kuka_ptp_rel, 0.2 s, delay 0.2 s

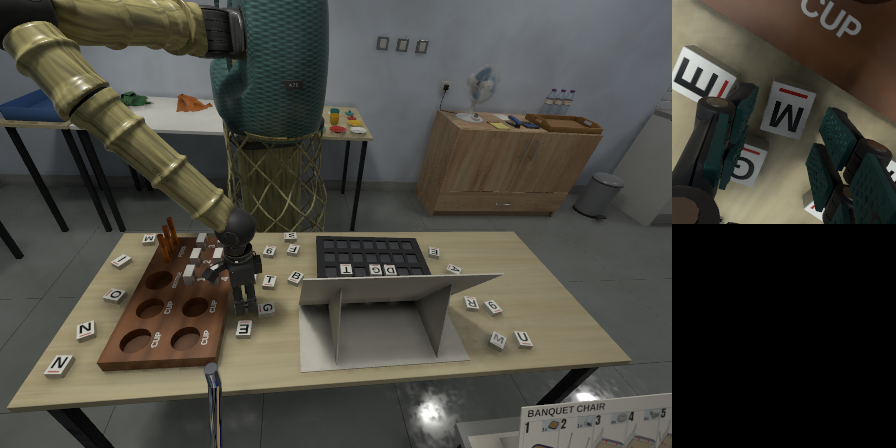R joints 103 41 33 108 -96 -42 -21, 639 -275 48, 0 0 -100, -100 7 0, 49. Torso joints 830. Base. Camera 1206 -333 705, -71 38 -59, 41 91 9

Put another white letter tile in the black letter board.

PTP_REL {A1 -0.73, A2 -0.39, A3 -0.19, A4 -0.53, A5 -0.48, A6 0.63, A7 0.38}
